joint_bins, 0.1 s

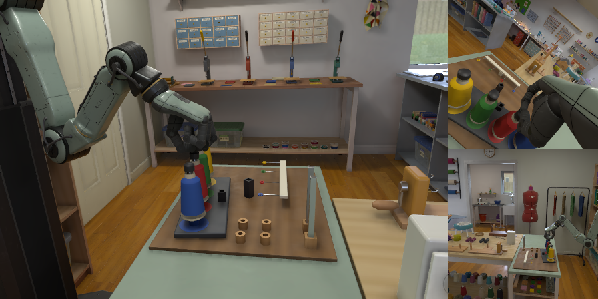R joints 12 8 128 16 -99 -18, 550 -21 1029, 3 1 -100, 97 25 3, 0, tips 21 49 125, 28 61 127, 8 53 77, -14 51 69. Torso joints 722. Camera 846 -699 1282, -30 90 -31, 95 30 -4

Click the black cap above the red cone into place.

128 128 127 128 129 128 0 128 128 128 128 128 128 128 128 128 128 128 128 128
